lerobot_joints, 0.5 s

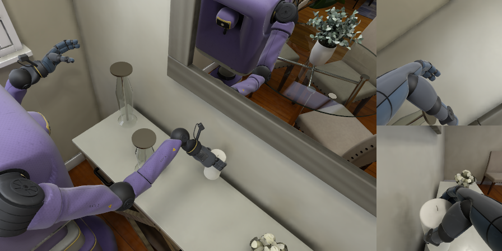R joints 43 12 -9 65 -30 -80 117, 650 -434 192, 63 -13 -77, -21 -98 -1, 65, tips 17 2 106, 26 82 106, 7 82 106. L joints 17 17 -21 144 -17 -59 124, 463 165 470, 73 -66 17, -67 -74 0, 83, tips 17 11 104, 26 -92 107, 7 -92 107. Torso joints 449. Camera 89 -651 1077, 53 36 -77, 65 -75 10
{"right_j1.pos": 43.3, "right_j2.pos": 12.4, "right_j3.pos": -8.7, "right_j4.pos": 65.0, "right_j5.pos": -30.4, "right_j6.pos": -79.6, "right_j7.pos": 116.7, "right_grip.pos": 78, "right_thumb_x.pos": 16.6, "right_thumb_y.pos": 1.8, "right_thumb_z.pos": 106.0, "right_index_x.pos": 26.3, "right_index_y.pos": 82.1, "right_index_z.pos": 106.4, "right_middle_x.pos": 7.2, "right_middle_y.pos": 82.2, "right_middle_z.pos": 106.4, "left_j1.pos": 16.5, "left_j2.pos": 17.0, "left_j3.pos": -20.8, "left_j4.pos": 143.8, "left_j5.pos": -17.0, "left_j6.pos": -59.4, "left_j7.pos": 124.0, "left_grip.pos": 100, "left_thumb_x.pos": 16.7, "left_thumb_y.pos": 10.8, "left_thumb_z.pos": 104.2, "left_index_x.pos": 26.3, "left_index_y.pos": -91.7, "left_index_z.pos": 106.6, "left_middle_x.pos": 7.2, "left_middle_y.pos": -91.7, "left_middle_z.pos": 106.6, "t1.pos": 449.0}

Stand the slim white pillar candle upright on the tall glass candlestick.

{"right_j1.pos": 44.4, "right_j2.pos": 11.9, "right_j3.pos": -9.1, "right_j4.pos": 73.4, "right_j5.pos": -29.4, "right_j6.pos": -87.1, "right_j7.pos": 111.1, "right_grip.pos": 61, "right_thumb_x.pos": 18.1, "right_thumb_y.pos": 29.8, "right_thumb_z.pos": 104.0, "right_index_x.pos": 26.3, "right_index_y.pos": 60.4, "right_index_z.pos": 104.4, "right_middle_x.pos": 7.2, "right_middle_y.pos": 69.4, "right_middle_z.pos": 106.3, "left_j1.pos": 16.5, "left_j2.pos": 17.1, "left_j3.pos": -20.7, "left_j4.pos": 143.9, "left_j5.pos": -17.0, "left_j6.pos": -59.4, "left_j7.pos": 124.0, "left_grip.pos": 100, "left_thumb_x.pos": 16.7, "left_thumb_y.pos": 10.8, "left_thumb_z.pos": 104.2, "left_index_x.pos": 26.3, "left_index_y.pos": -91.7, "left_index_z.pos": 106.6, "left_middle_x.pos": 7.2, "left_middle_y.pos": -91.7, "left_middle_z.pos": 106.6, "t1.pos": 448.9}
